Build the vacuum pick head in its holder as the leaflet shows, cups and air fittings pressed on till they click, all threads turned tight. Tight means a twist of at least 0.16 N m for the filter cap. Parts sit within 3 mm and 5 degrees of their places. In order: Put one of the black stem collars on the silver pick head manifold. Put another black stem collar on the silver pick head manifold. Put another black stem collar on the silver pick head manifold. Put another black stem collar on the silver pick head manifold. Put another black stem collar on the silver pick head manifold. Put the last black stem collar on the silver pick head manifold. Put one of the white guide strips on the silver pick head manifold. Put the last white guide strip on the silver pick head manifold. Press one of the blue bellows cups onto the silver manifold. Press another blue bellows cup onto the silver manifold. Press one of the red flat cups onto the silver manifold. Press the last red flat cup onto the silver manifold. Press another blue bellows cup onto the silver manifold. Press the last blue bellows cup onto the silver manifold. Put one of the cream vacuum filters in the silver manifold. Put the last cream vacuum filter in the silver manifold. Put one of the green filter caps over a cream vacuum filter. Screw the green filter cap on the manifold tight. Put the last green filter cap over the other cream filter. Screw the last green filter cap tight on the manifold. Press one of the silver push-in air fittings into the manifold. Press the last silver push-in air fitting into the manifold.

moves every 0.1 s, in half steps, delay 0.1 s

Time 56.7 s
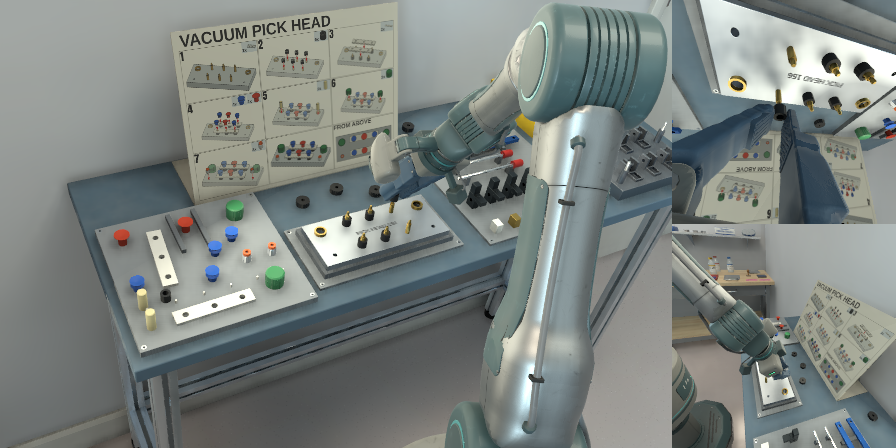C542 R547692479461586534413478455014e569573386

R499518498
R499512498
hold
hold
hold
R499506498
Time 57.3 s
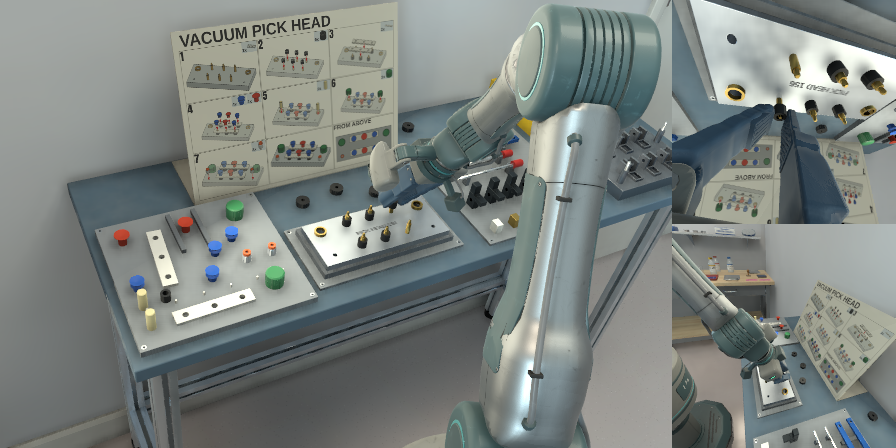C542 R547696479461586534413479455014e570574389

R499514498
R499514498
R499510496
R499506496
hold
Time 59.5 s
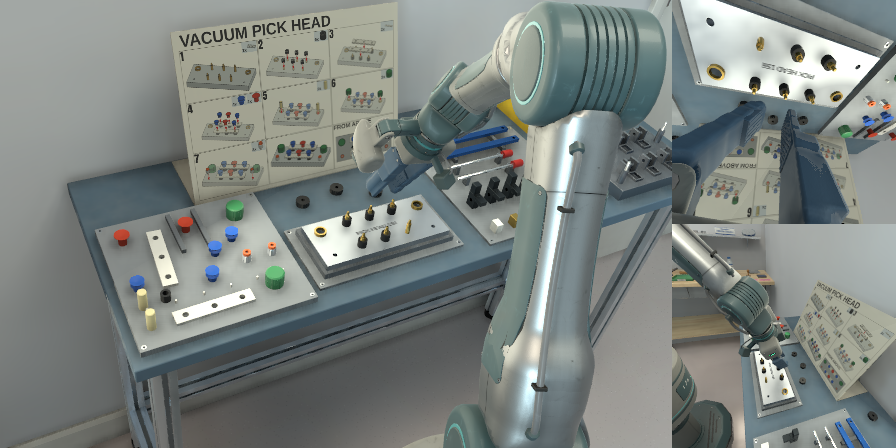C542 R538685473466591524414480454024e565570380

R413492436480492489500
R413496436480492489500
R413498436480492489500
R415500438480492489500
R413502436481492491500
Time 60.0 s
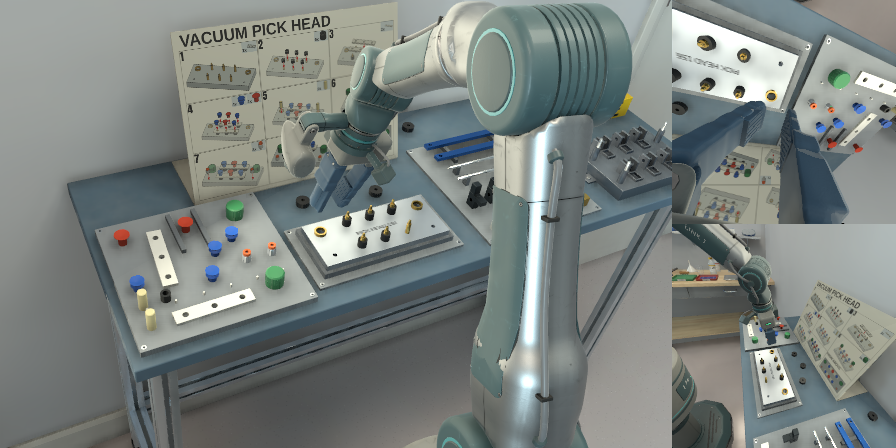C542 R514683456475597506415481451024e555569376

R413506436483492490500
R416508437482492488500
R416508440480492489500
R415510438480492489500
R416512437480492489500
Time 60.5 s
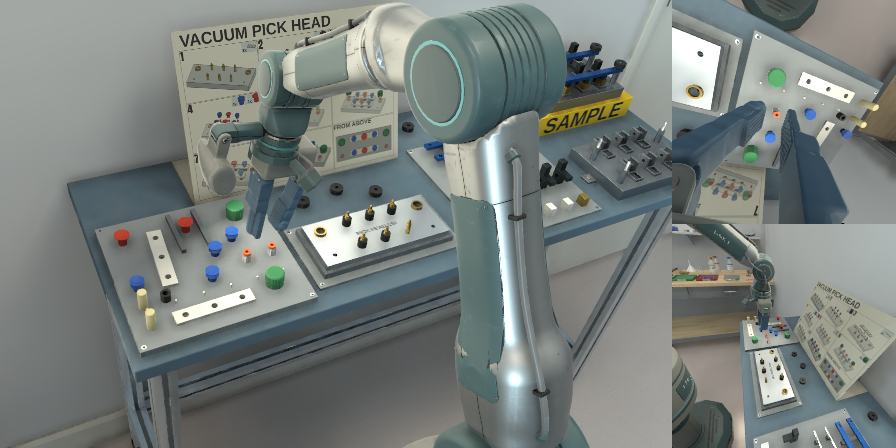C542 R491685440487598488416482448024e542573378

R417514438481492491500
R420516442481494491500
R428518446482494488500
R439520452482492488500
R456520465484494492500
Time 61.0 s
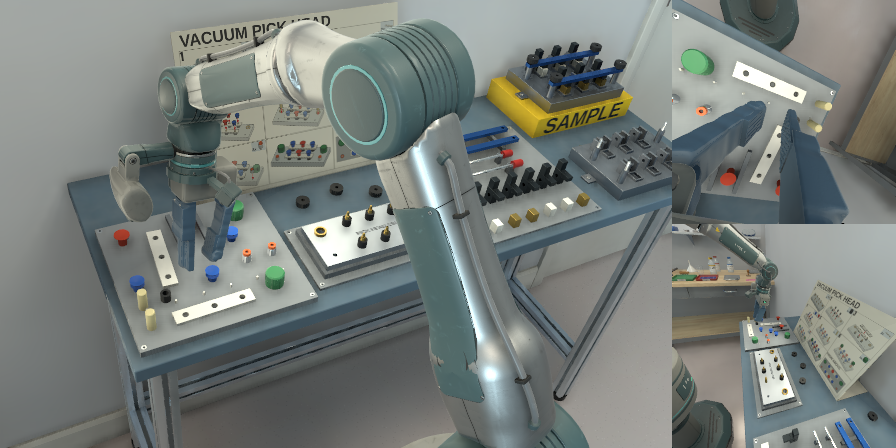C542 R468690424500596471418484446024e526581382

R471518476489496495500
R485514486494498499500
R495512493
R500508497
R502504499
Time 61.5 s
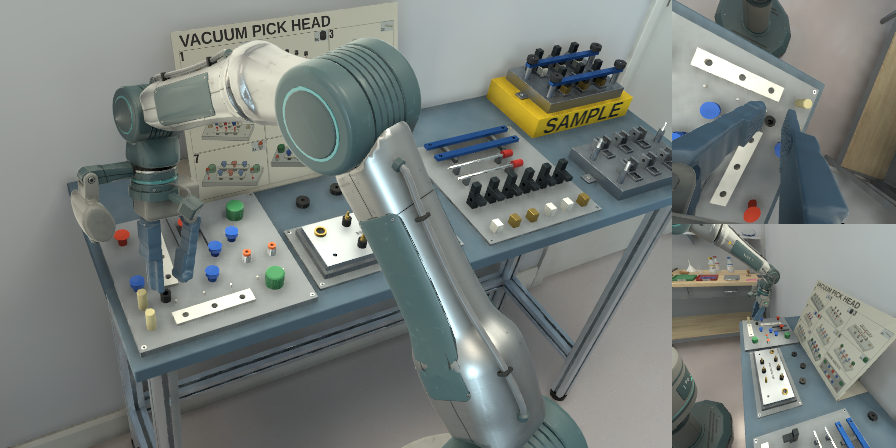C542 R460695418506593463419483444024e517588385

hold
hold
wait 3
R504498502
hold
R506496501
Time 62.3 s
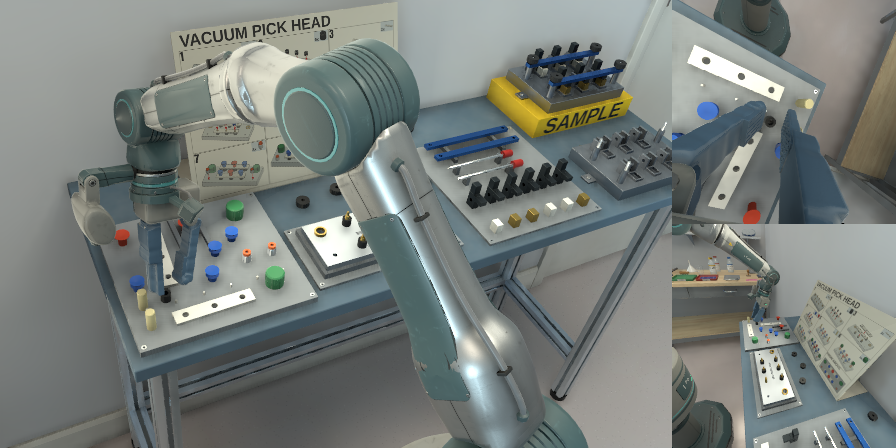C542 R461696418506593463419483444024e517588386

R504496499
hold
R502498499
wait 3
R503508498
R502518496497500500500
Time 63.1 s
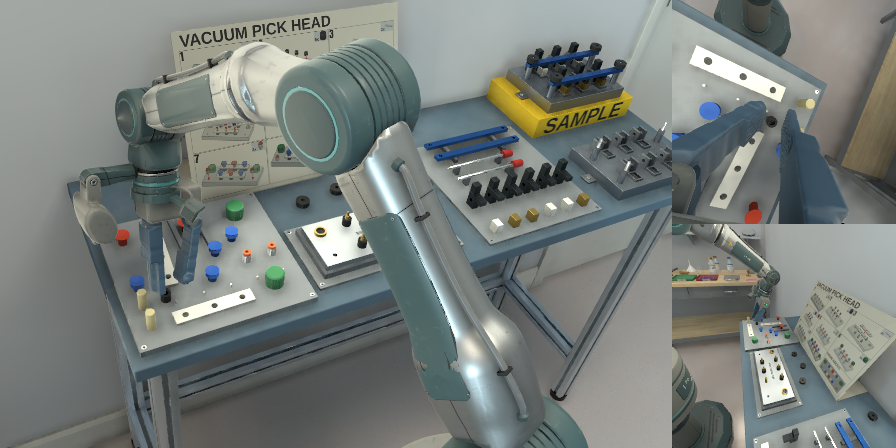C542 R461696418506593463419483444024e517588386

R502524496
R502526499
R503520500
R503514500
R504508499
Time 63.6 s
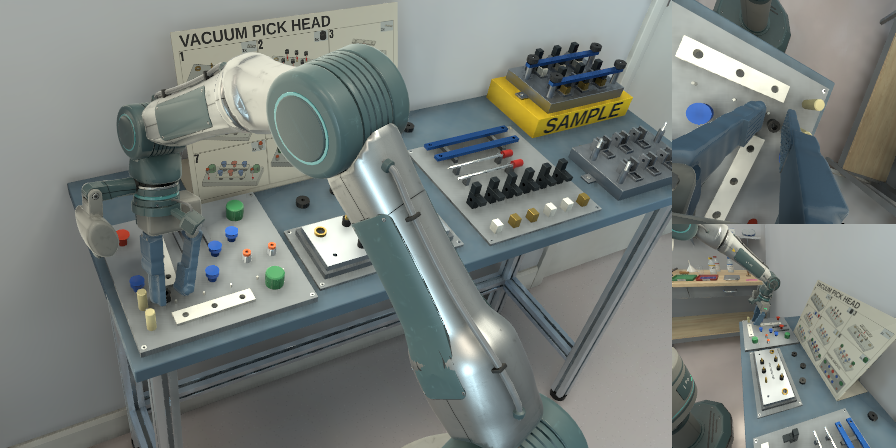C542 R461703418506592462419482444024e515591388

R503506498
hold
hold
R502500499500500500487
hold
hold
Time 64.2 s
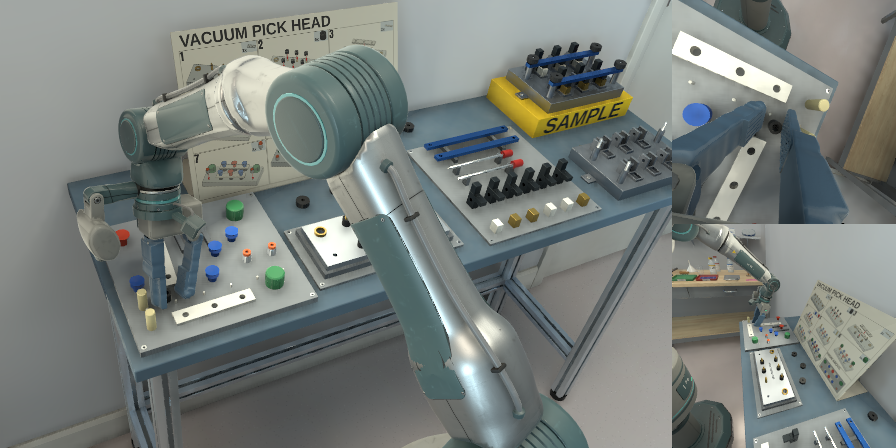C542 R461704418506592462419482444023e515591388

hold
hold
hold
R502494499500500500496
R502482499
R511464502
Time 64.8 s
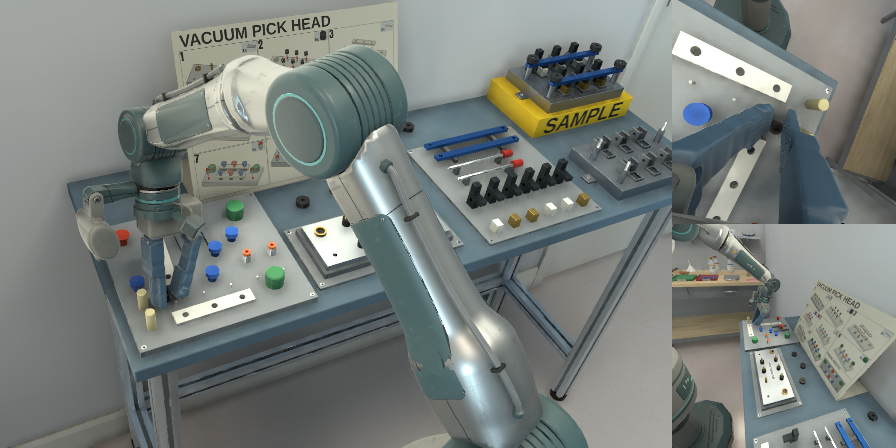C542 R461703418506592462419482444015e515591388

R526452509500502500500
R548450520
R571456531500502500500
R585464538500504500500
R591472539500504500500
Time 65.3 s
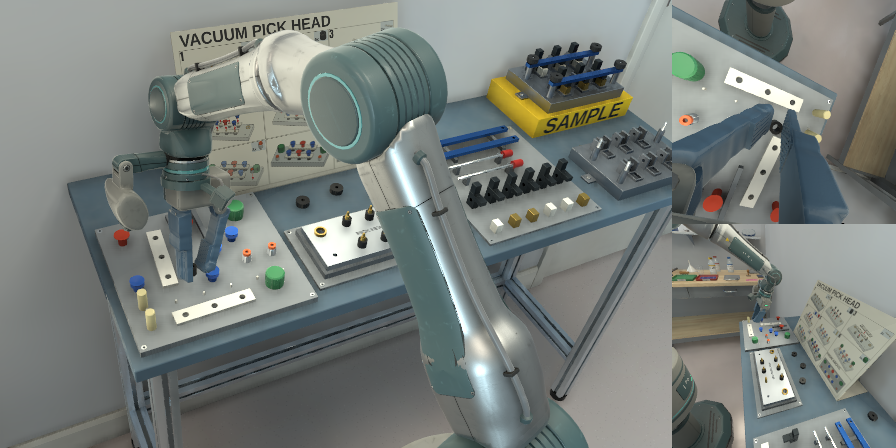C542 R475691425504592462417482447015e526583387

R592476540500502500500
R592480540500502500500
R592484540499502498500
R592486540499502498500
R592488540500504500500
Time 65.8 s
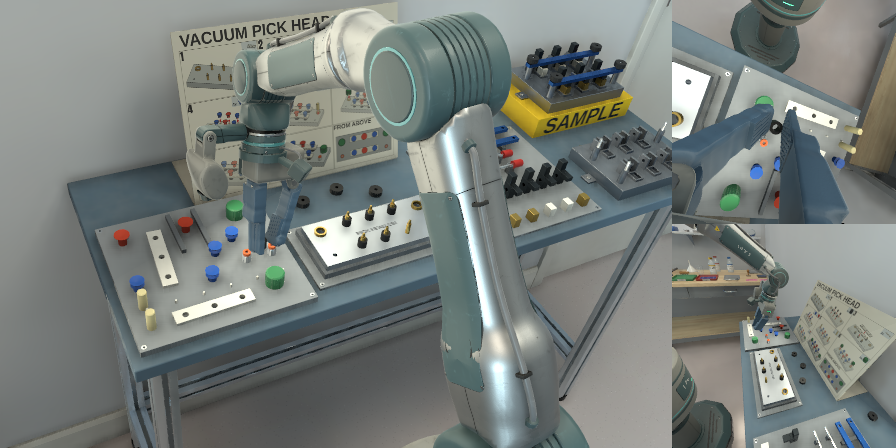C542 R497687435503592461416481449015e537580388

R592488540
R592490540499502498500
R591494539499504498500
R591496539
R592496540502502499500
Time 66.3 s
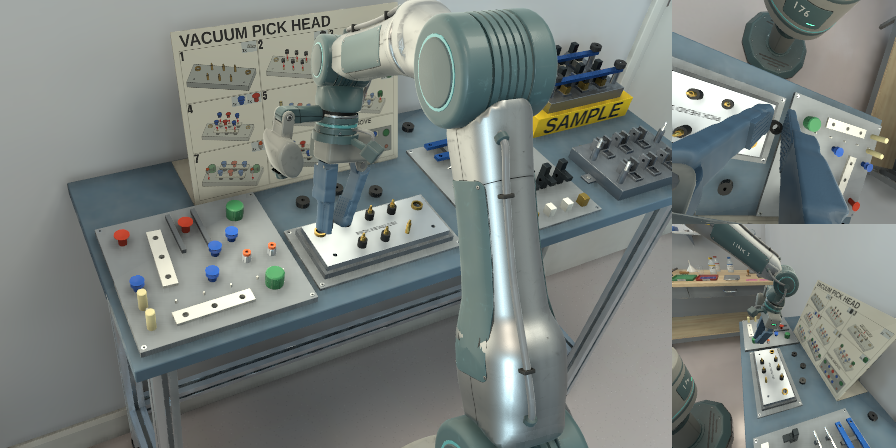C542 R525685447500592460415480452015e550579393

R590498541502502499500
R589502540500504500500
R585504538
R577506533502502499500
R562508525502502499500
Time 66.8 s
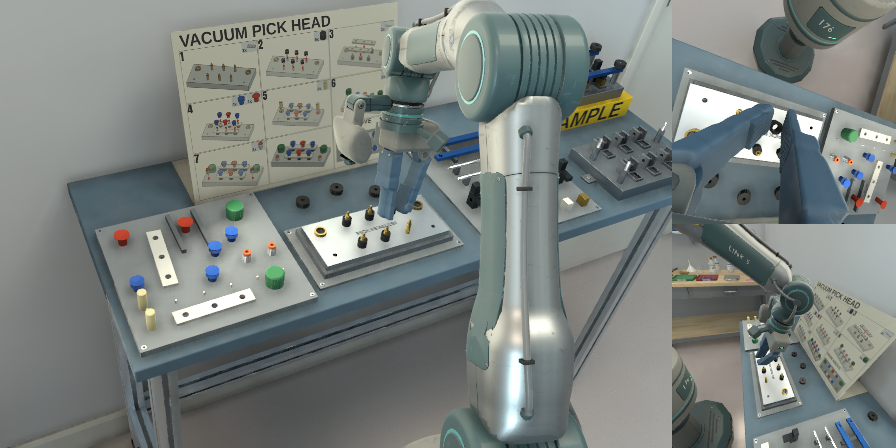C542 R549686458498592460413479455015e560582400

R544512518
R528514512499502498500
R513512505
R504510499502500499500
R500506497
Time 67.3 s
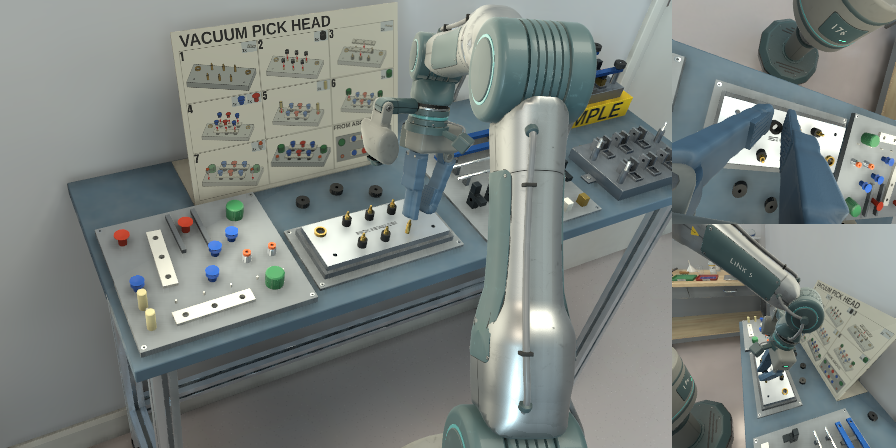C542 R556690462498592460413479456015e563585404

hold
hold
R499498496
hold
hold
R499498498
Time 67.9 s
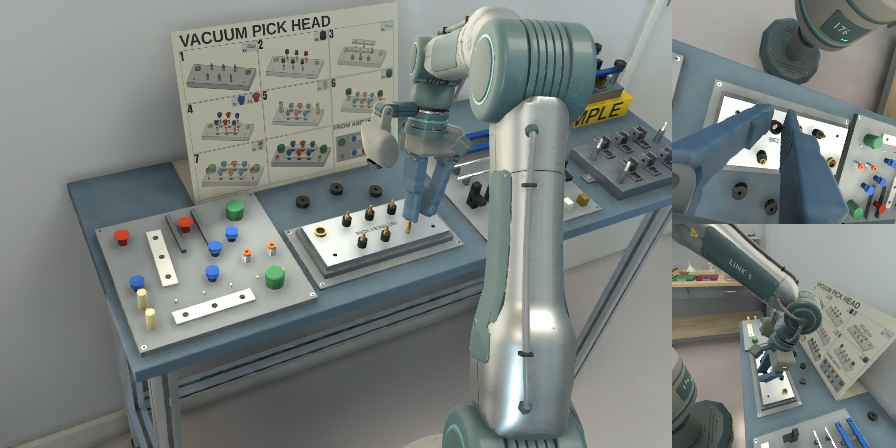C542 R556690461499592460413480456015e563585404

hold
R496498498
R497498495
hold
hold
hold
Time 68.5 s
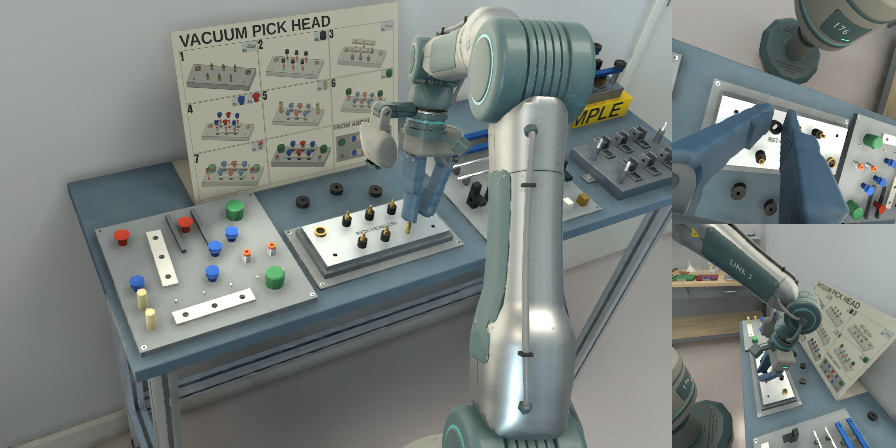C542 R556690461499592460413479456015e563585404

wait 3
R497502500
R497506500501500502500
R497510500
R500512497
R500516497
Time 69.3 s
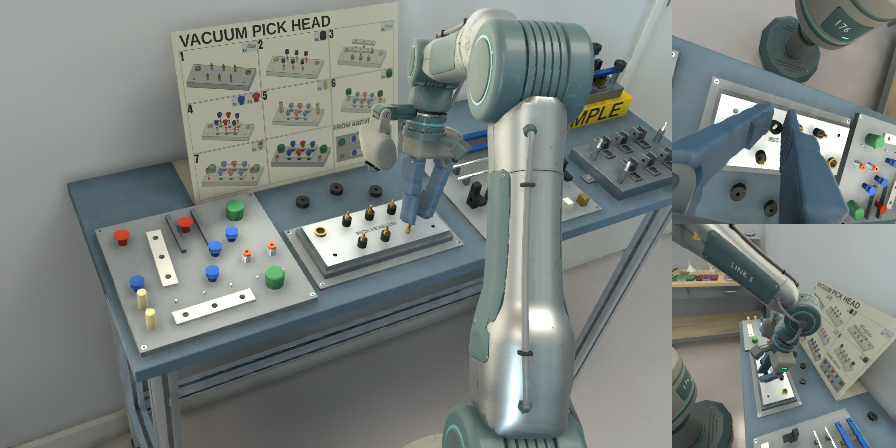C542 R555693462498592460413479456015e563586405

R499518498
R499510498
hold
R500498497
hold
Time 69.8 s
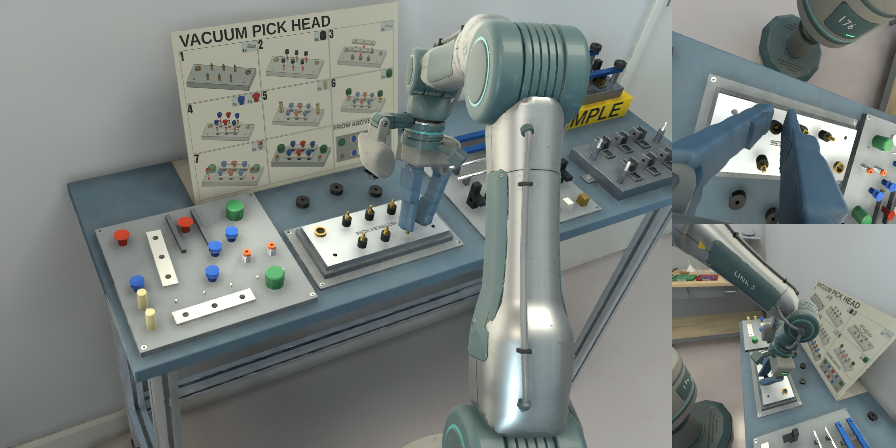C542 R555696462498592460413479456015e563587406

hold
R499506498
R499514498
R499516498
R500510497
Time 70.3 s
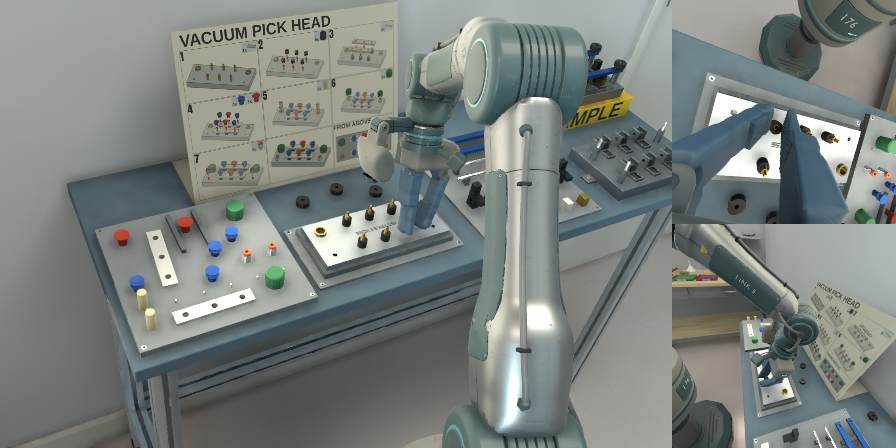C542 R555699462498592460413479456015e563588407

R500504497
hold
R499498498
hold
hold
R500498497500500500515
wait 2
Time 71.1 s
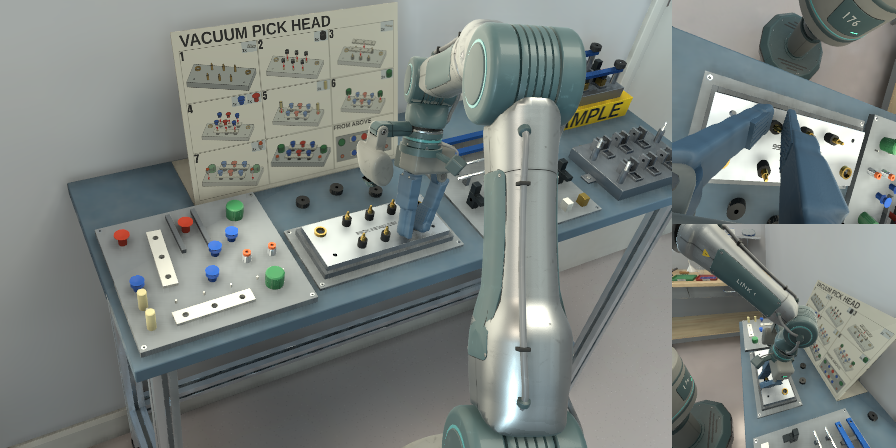C542 R555700462498592460413479456015e563589407

hold
hold
hold
R498500497
R498496497
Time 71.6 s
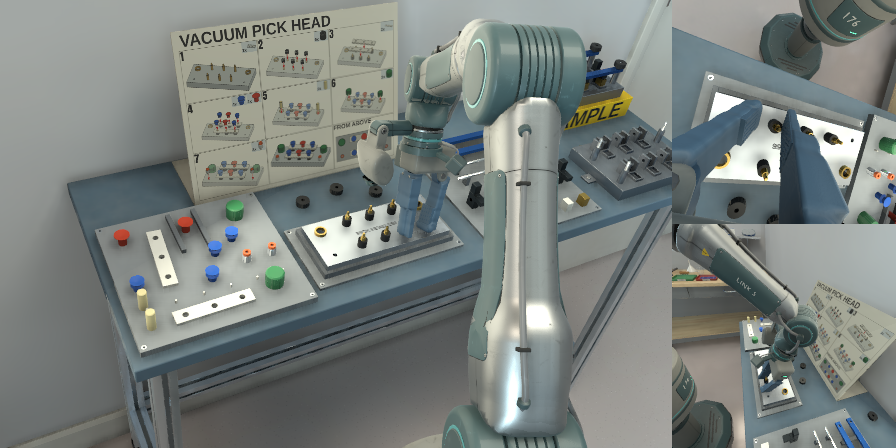C542 R555699462498592461413479456029e563588407

R498486497
R499476496
R494460492500506500500
R486448490500518500500
R463446479500532500500
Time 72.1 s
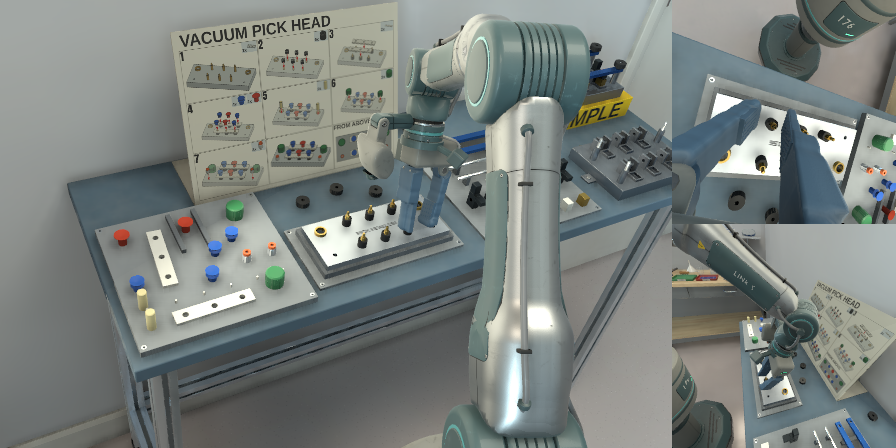C542 R554693461497592461411479459030e563585403

R433456464501542502500
R409470451501548502500
R404480448501550502500
R404490448501550502500
R403496449501550502500
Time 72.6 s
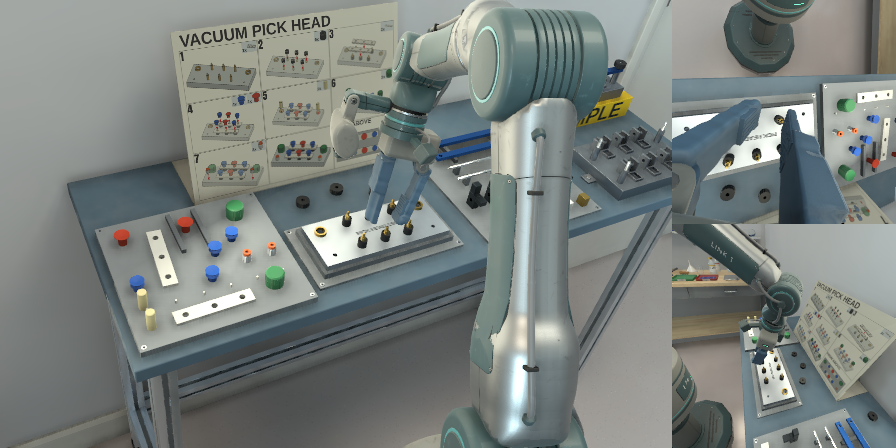C542 R534685451481592467402479499030e559575390

R403500449501550502500
R403502449502550503500
R403506449502550503500
R404510448501552502500
R405512449501552502500
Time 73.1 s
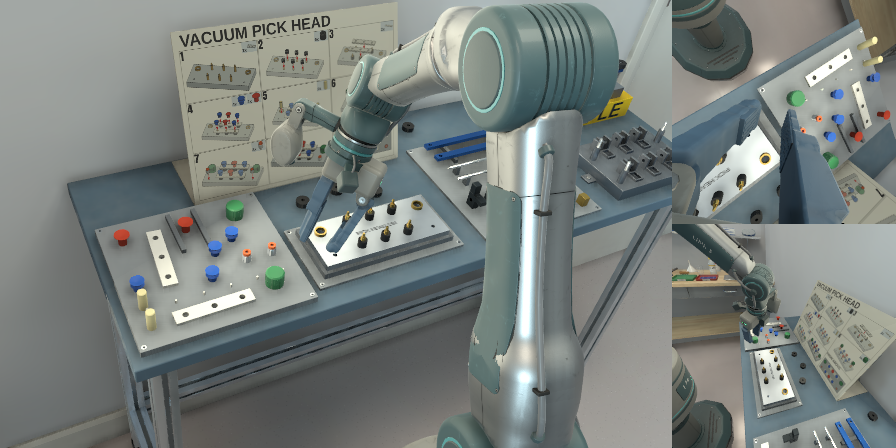C542 R510686439469592479410479539030e555570379

R407516451501550502500
R413518456501550502500
R423520461503550500500
R441520468504546502500
R458520476502536503500
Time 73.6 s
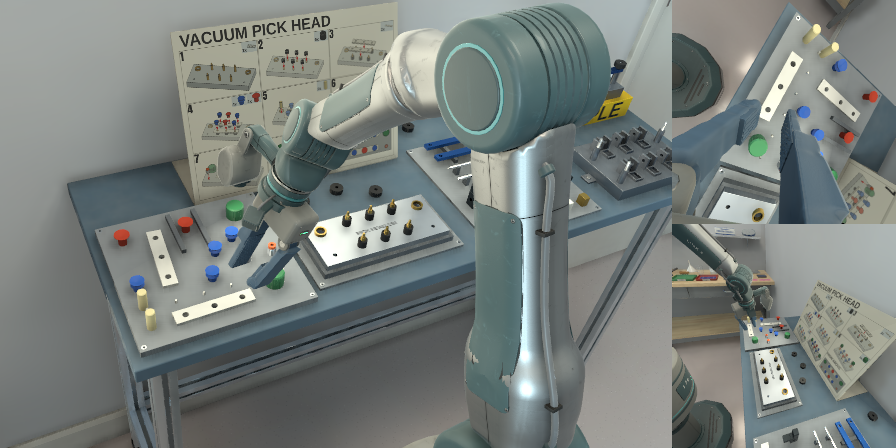C542 R485691426463593499442478579030e547567367

R475520486501522502500
R488518494500510500500
R496512498
R500504497
R502500499
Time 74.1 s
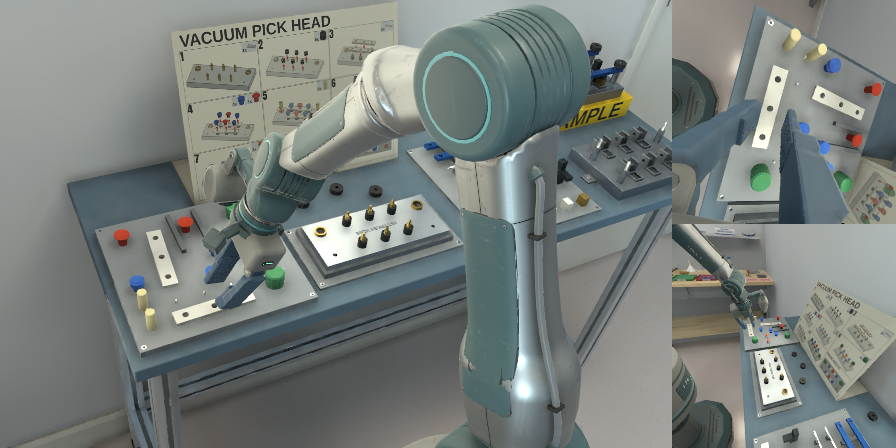C542 R480696423463593505455477586030e545568368

R502498499
hold
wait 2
R502498499
R504498499
hold
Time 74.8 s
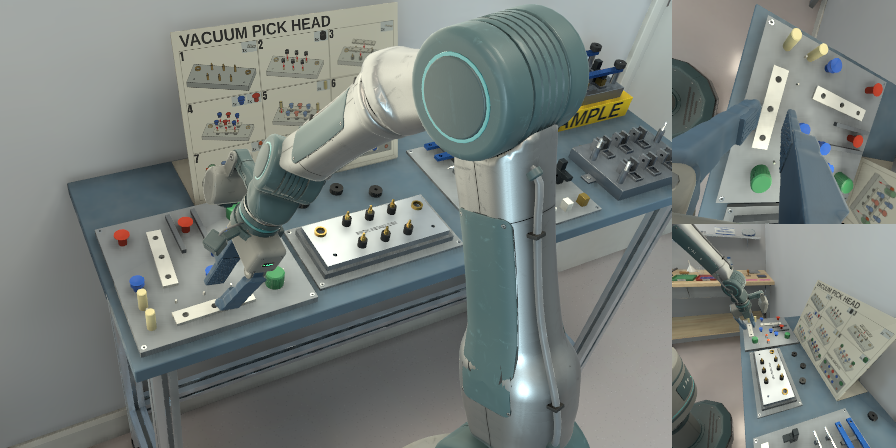C542 R480697423463593505455477586030e545568368

hold
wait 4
R500506497501500502500
R500516497
R500524497
R502526499
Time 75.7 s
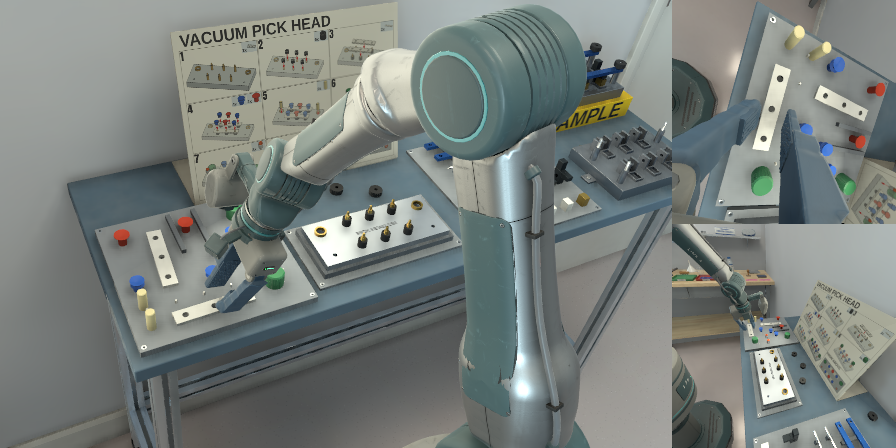C542 R480698423462592505455476586030e544568369

R503520498
R503514498
R502510496
R500508497
R500508500501498502500
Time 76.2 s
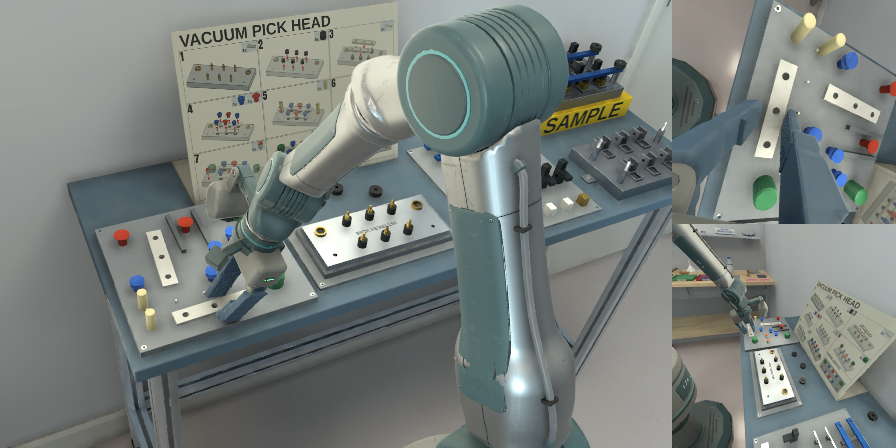C542 R480703423462592505455477586028e542570372

hold
hold
hold
R500508500503500500489
hold
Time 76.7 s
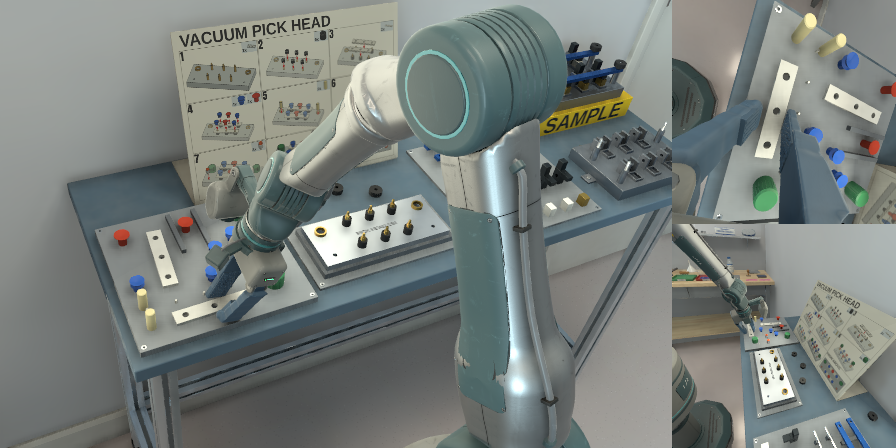C542 R480703423462592504454477586029e542570372

hold
hold
R500496497
R500484497501500502495
R507466503
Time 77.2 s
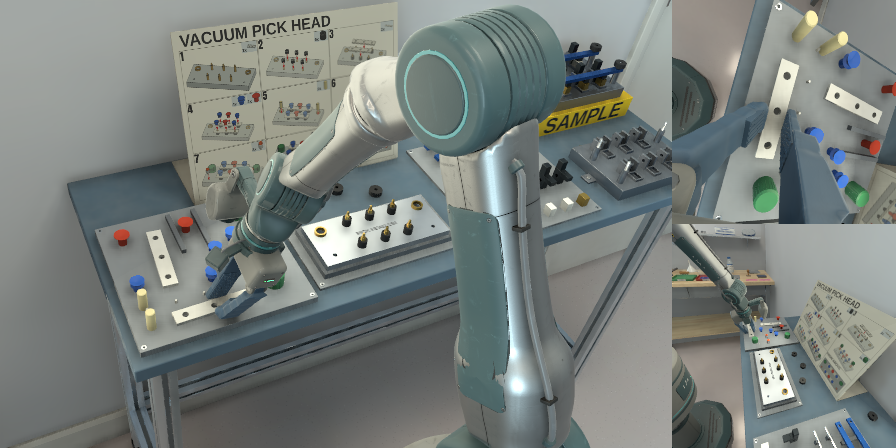C542 R480704423462592505454477586021e542570372

R519450513
R536446531
R555452547
R568460558
R573468561
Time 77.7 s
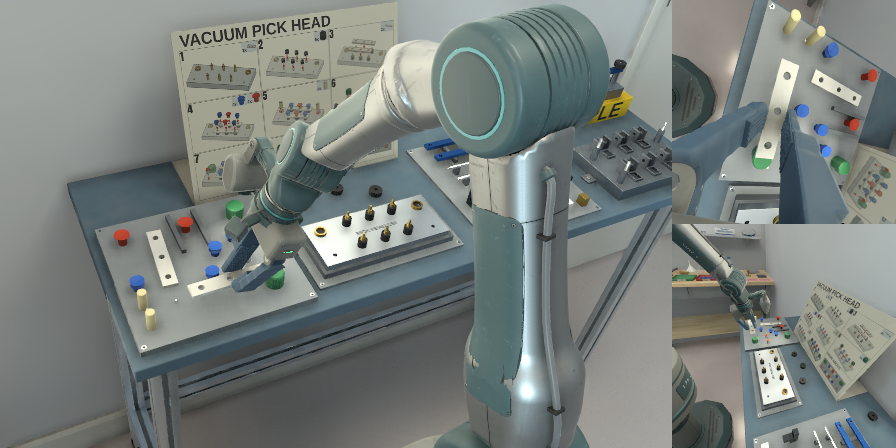C542 R487692429461592505455476586021e549567367

R574474563
R574478563
R574482563
R575486565500502497500
R575490565
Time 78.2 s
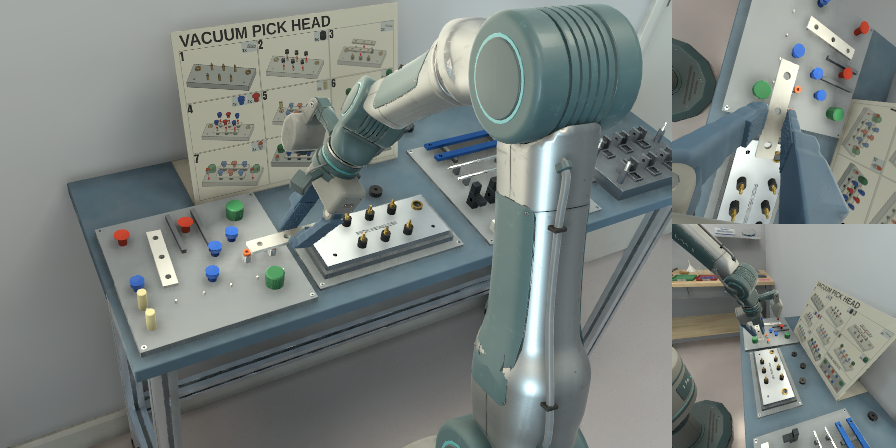C542 R509685448461592505455476586021e557568374

R573492566
R574496563
R574498563
R570502561
R562506554
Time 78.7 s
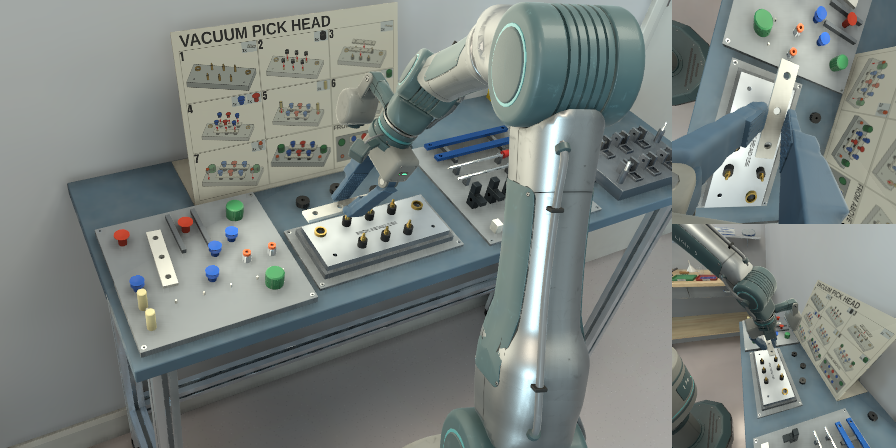C542 R530684466461592505455477586021e564573385

R550510543
R536512531
R523514518
R510514507
R503510500
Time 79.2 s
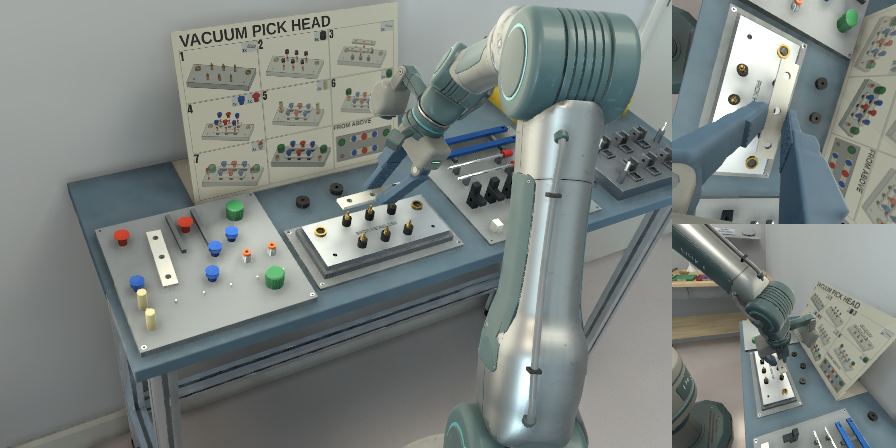C542 R541688476462592505455477586021e567577393

R500506497
hold
hold
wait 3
R498498497
hold
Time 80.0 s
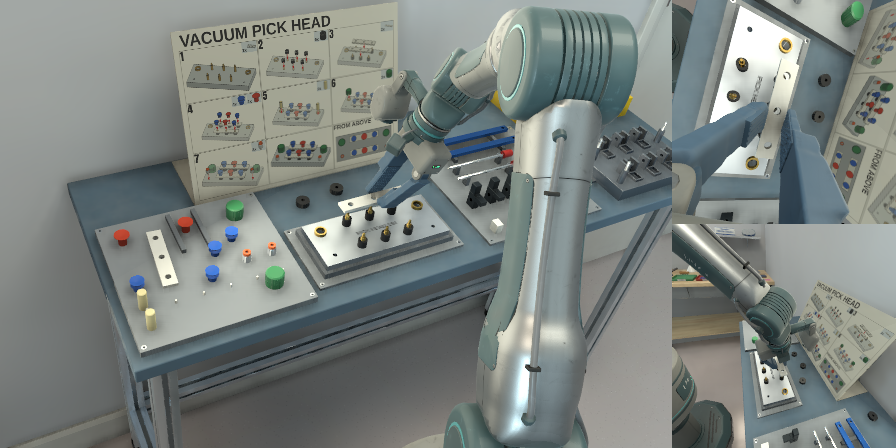C542 R541690476462592505455477586021e567577393

R498496497
hold
hold
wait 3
R499504496500502500500
R499512496501504502500
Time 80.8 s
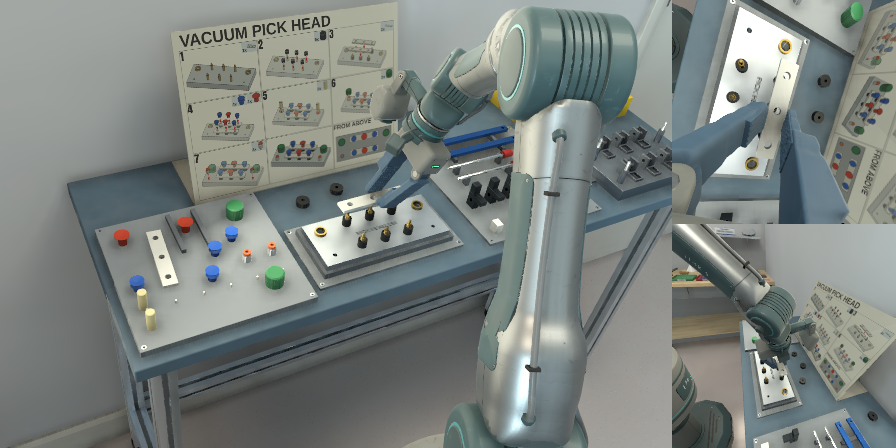C542 R540690476462592505456477587021e567577393

R498514497
R499514498
R499518498
R499520496
R499512496502500499500
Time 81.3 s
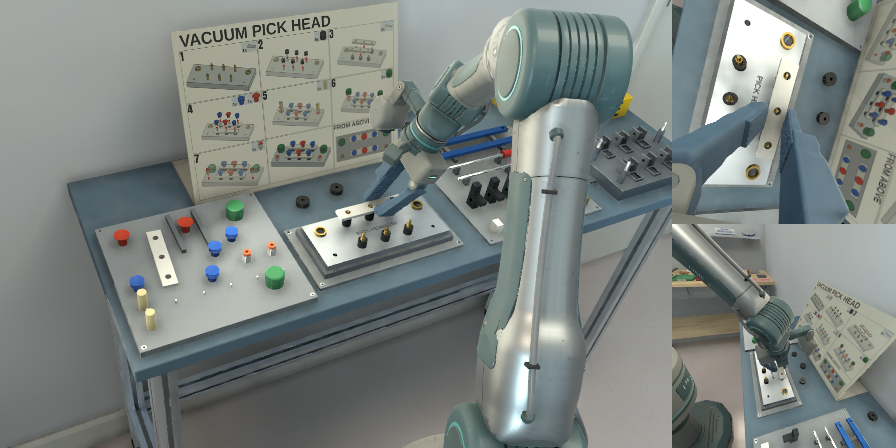C542 R540696476461592506457476587021e567579396

hold
hold
R499498498500500500510
R500498497500500500509
hold
hold
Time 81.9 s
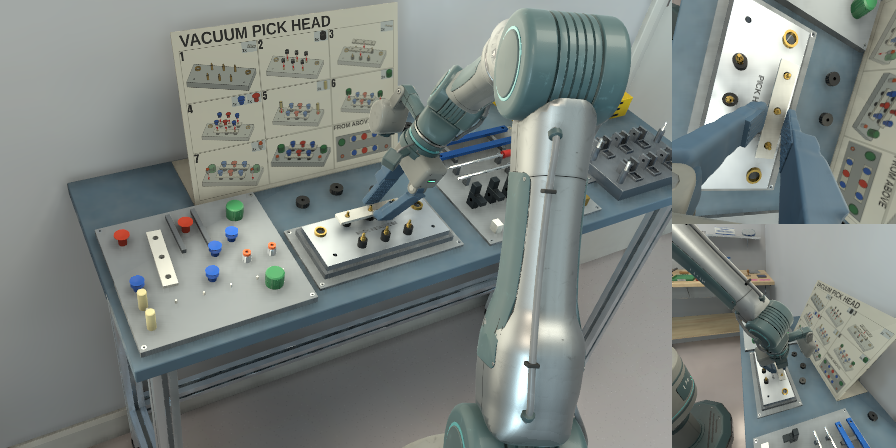C542 R540696476461592506457476587030e567579396

R499496498
R499494498
R497490500
R497480500
R495472496500498500500
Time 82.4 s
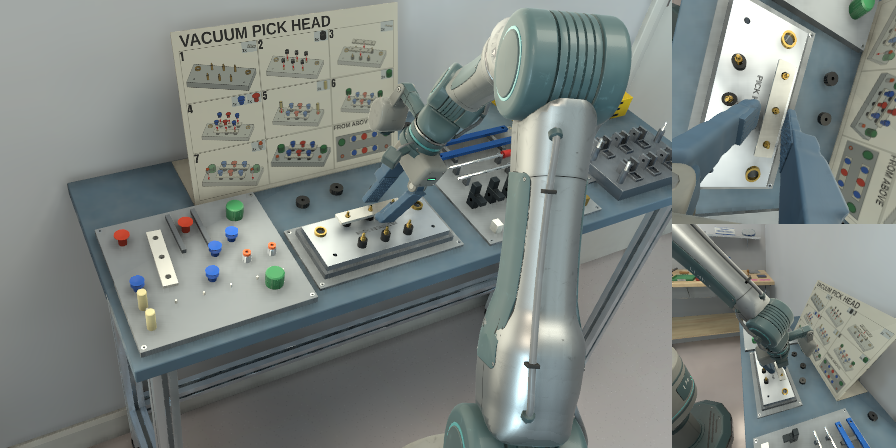C542 R540695476462592506457476587030e567579395

R474468484500490500500
R450472471500480500500
R429478462500468500500
R417482456500460500500
R413486453500458500500
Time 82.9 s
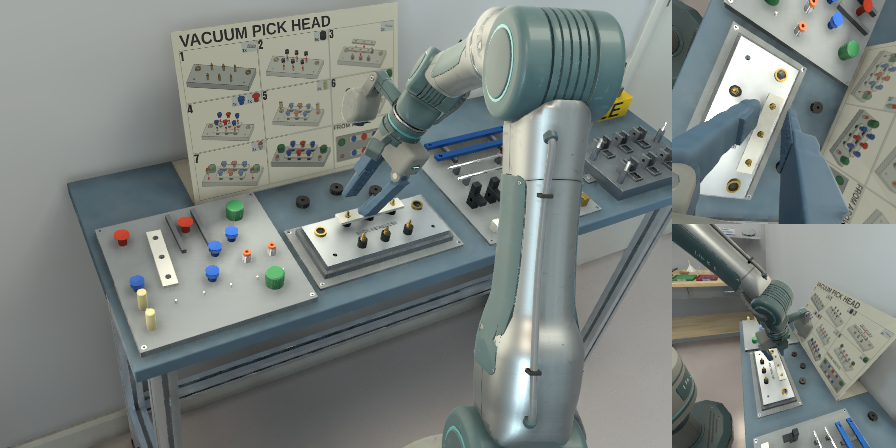C542 R526688469462592498438476575030e561576391

R411490453500458500500
R411494453500456500500
R412496452500456500500
R413496453500458503500
R413498453500458503500
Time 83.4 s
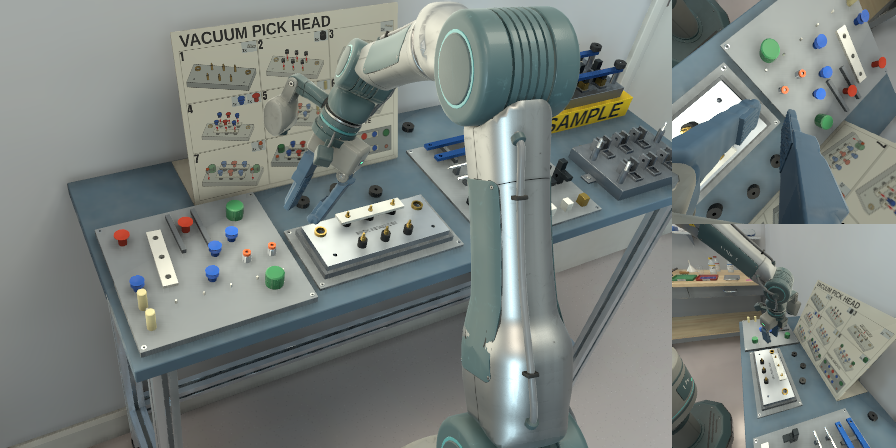C542 R501687457466593483413476544030e550577391

R415500452498456501500
R413502453500456500500
R413504453500458500500
R415504452498458501500
R416506454500458503500
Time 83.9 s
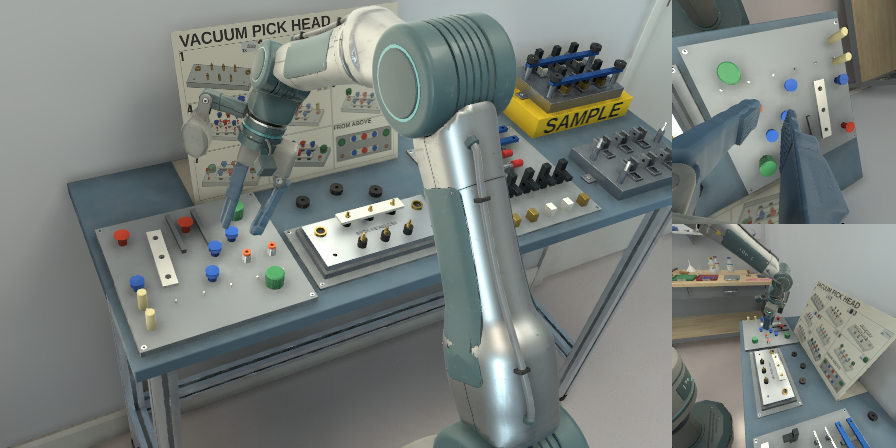C542 R478688444477593470403477505030e536582392

R417510456501458502500
R424512458500458500500
R434514466498458501500
R453516475500466503500
R467518481500476503500
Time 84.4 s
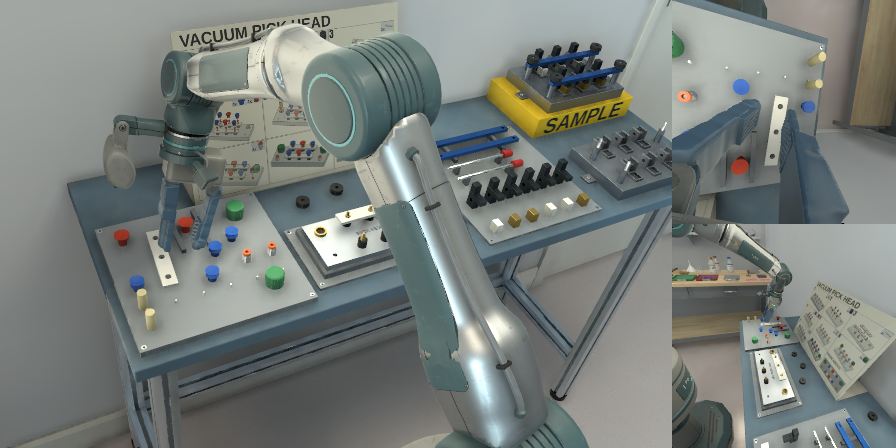C542 R458693435489593464408477468030e521591393

R484514487501486502500
R494514495
R502508499
R503504500
hold
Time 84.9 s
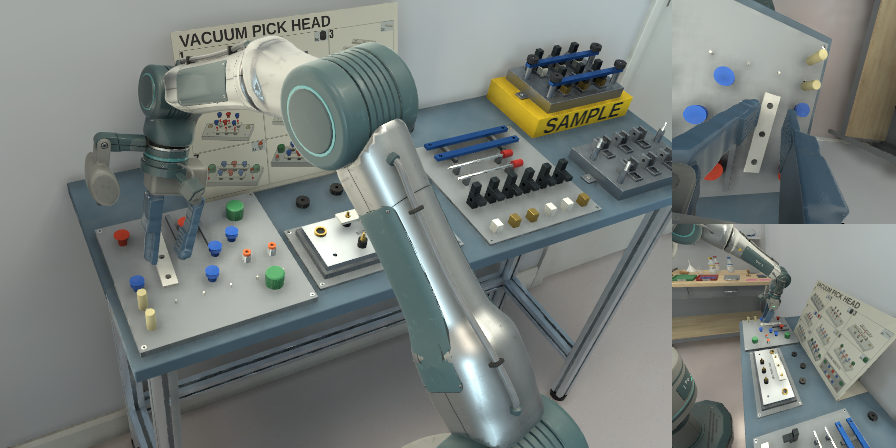C542 R456696433491593464411476462030e518593393

hold
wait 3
R506498501
hold
hold
hold
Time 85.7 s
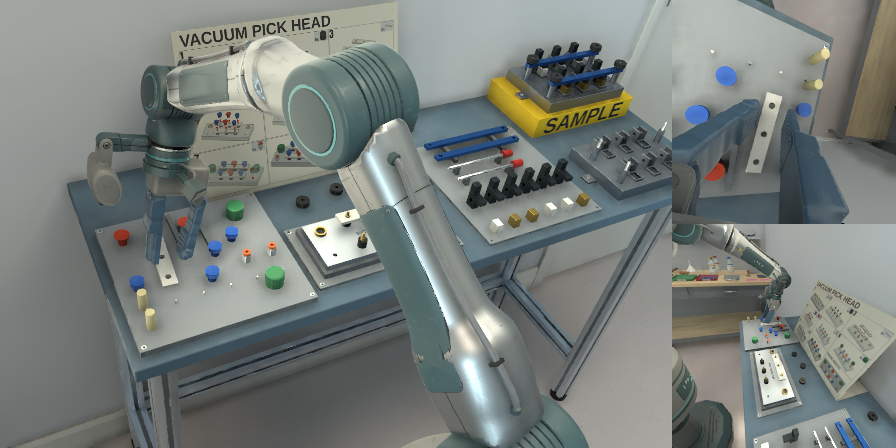C542 R456696433491593464410476462030e519593393

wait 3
R502506499497500500500
R503518500
R501526502
R502524499
R502518499
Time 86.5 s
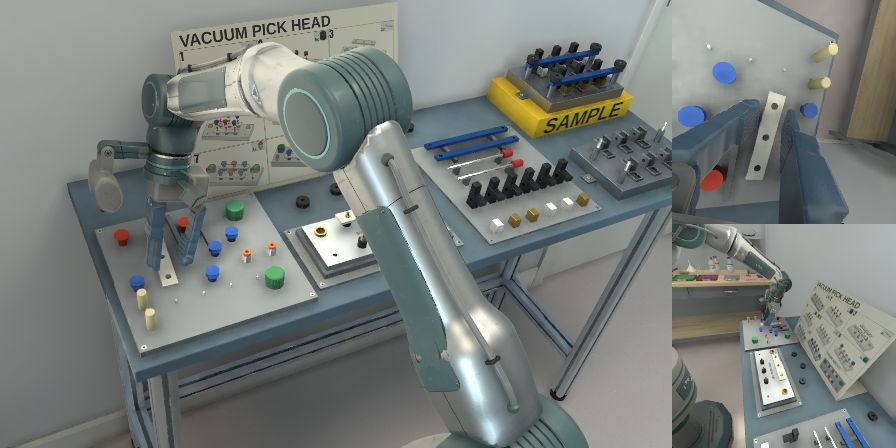C542 R456702434491592462410476462030e517596395

R502514499
R503510498
R503508498
R503508498
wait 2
R502508499498500501488
